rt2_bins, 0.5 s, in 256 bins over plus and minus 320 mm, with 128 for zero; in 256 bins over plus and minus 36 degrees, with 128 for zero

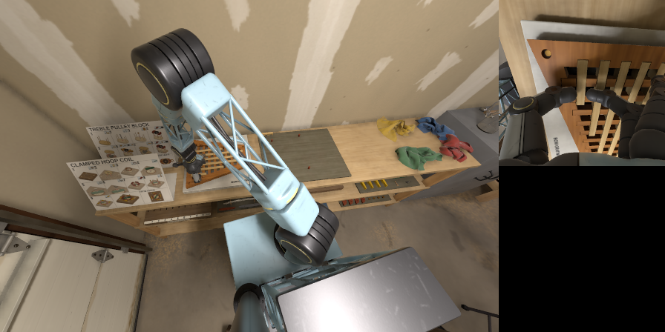R 572 334 62, 8 -2 -100, 99 -14 8, 15, tips 0 -20 158, 30 120 161, 0 18 160, -30 119 161. Base. Head -16 57. Camera 7 185 930, 52 -15 -84, -27 -96 0

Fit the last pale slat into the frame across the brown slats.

0 138 105 144 124 131 164 214 128 126 128 128 128 127 128 131 128 128 128 128 128 128 128 128 128
